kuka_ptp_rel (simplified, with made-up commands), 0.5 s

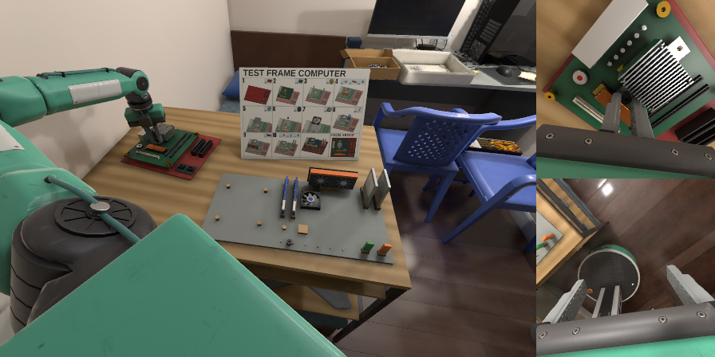R joints 113 56 -91 124 -69 98 -111, 442 -235 284, 0 0 -100, 0 -100 0, 110. L joints 56 98 -74 79 98 -74 37, 371 790 58, 0 1 -100, 83 -55 0, 14. Torso joints 603. Base. Head 40 47. Camera 115 53 573, 52 44 -73, 64 -77 0

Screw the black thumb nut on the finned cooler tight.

R: PTP_REL {A1 -0.01, A2 -0.07, A3 -0.01, A4 -0.04, A5 0.00, A6 0.00, A7 0.02}
L: PTP_REL {A1 -0.88, A2 0.08, A3 0.44, A4 -0.69, A5 0.56, A6 0.41, A7 -52.30}
L: GRIP(9.9)
